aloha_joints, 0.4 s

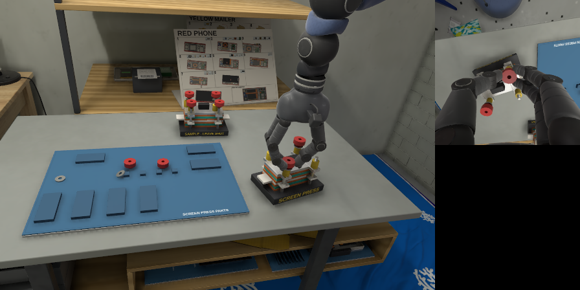R joints 119 47 -121 136 -70 7 121, 540 -233 120, 0 0 -100, 59 81 0, 17, tips 0 -20 176, 15 19 177, -15 21 178. Torso joints 633. Base. Camera 170 295 522, 66 -54 -52, -60 -80 7
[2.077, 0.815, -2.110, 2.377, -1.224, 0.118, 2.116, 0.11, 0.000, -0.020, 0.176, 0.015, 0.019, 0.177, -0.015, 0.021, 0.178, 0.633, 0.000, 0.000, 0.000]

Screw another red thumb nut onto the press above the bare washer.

[2.064, 0.817, -2.097, 2.376, -1.232, 0.115, 2.657, 0.02, 0.000, 0.005, 0.164, 0.015, 0.001, 0.170, -0.015, -0.001, 0.169, 0.633, 0.000, 0.000, 0.000]
